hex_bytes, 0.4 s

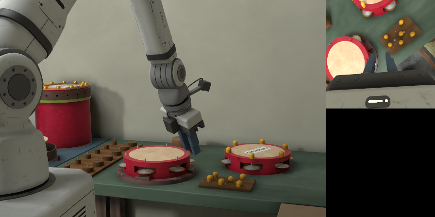R 68 295 1173, 26 89 37, 57 16 -80, 26. Base. Camera 397, 0 16 99, 100 2 0

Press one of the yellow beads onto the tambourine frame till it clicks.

9318C88E96A24E570CC44800800800
